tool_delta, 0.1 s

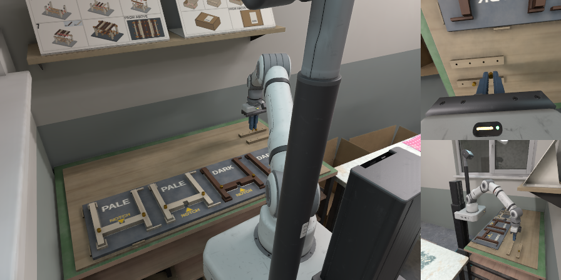R 195 666 1234, 0 100 1, -89 0 -46, 10. Base. Camera 751, -1 51 86, 100 1 0

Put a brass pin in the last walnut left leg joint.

R555521499500501500490 B500500500
